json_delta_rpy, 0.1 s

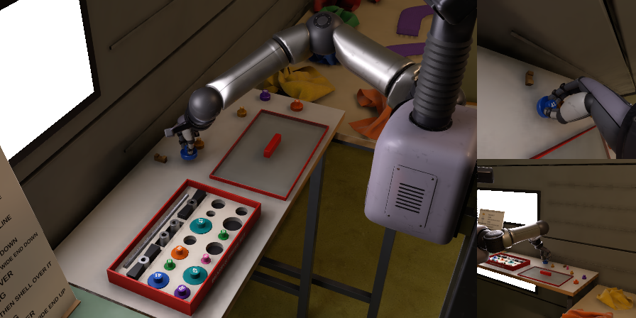R 592 -109 42, 0 0 -100, 77 -64 0, 13, tips 13 26 105, 20 51 106, 5 52 105, -8 34 51. Base. Camera -40 882 914, 35 -71 -61, -89 -45 0

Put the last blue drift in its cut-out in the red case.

{"arm": {"position": {"x": -14.6, "y": 11.9, "z": 8.0}, "rotation": {"roll": 0.0, "pitch": 0.0, "yaw": -0.3}, "grip": 0.01, "ring": {"ring_x": 0.0, "ring_y": 1.0, "ring_z": -0.6}}}
